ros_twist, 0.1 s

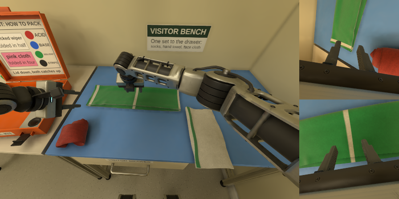R 553 78 882, 37 -2 -93, -2 -100 1, 56. L 429 285 949, 64 -29 -72, -74 3 -67, 38. Base. Head 0 48. Camera 119 0 1293, 67 0 -74, 0 -100 0

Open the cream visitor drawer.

right_twist: {linear: {x: 0.000, y: 0.000, z: 0.000}, angular: {x: 0.00, y: 0.00, z: 0.00}}
right_gripper: {position: 0.056}
left_twist: {linear: {x: 0.000, y: 0.000, z: 0.000}, angular: {x: 0.00, y: 0.00, z: 0.00}}
left_gripper: {position: 0.038}
cmd_vel: {linear: {x: 0.000, y: 0.000}, angular: {z: 0.00}}
head: {pan: 0.00, tilt: 0.00}
